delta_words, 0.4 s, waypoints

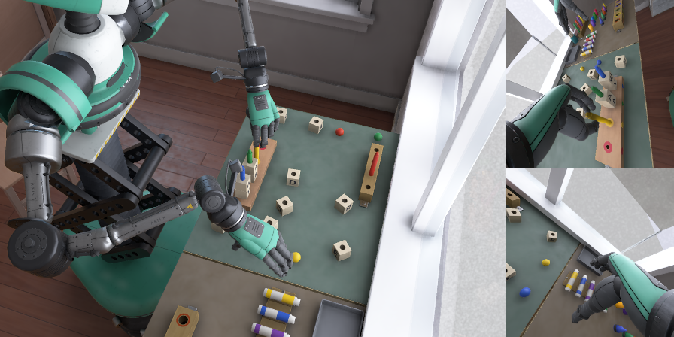R 27 982 556, 0 100 -1, 95 0 -31, 96, tips 15 -12 123, 21 106 124, 4 106 125, -13 107 122, -28 104 102. L 20 1033 946, 0 100 0, -26 0 96, 22, tips 15 -29 124, 23 -65 125, 7 -66 125, -10 -40 66, -21 -39 59. Base. Camera 1157, 1 78 63, 100 -1 0

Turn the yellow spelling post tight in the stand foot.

R right 0 L right 2 ccw 41 open 1t500500500i500500500m500500500r500500500l499500500 B500500500
